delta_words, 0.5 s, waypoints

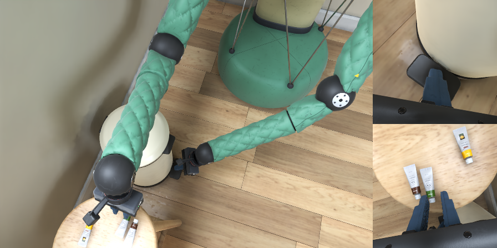R -178 808 91, -11 96 -26, -93 0 38, 22. L -44 1255 331, -58 81 -7, -11 0 99, 0. Camera 1314, 0 92 40, 100 0 0

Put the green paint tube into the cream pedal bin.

R right 15 down 20 away 10 tipaway 4 tipright 2 open 2 L right 0 tipaway 0
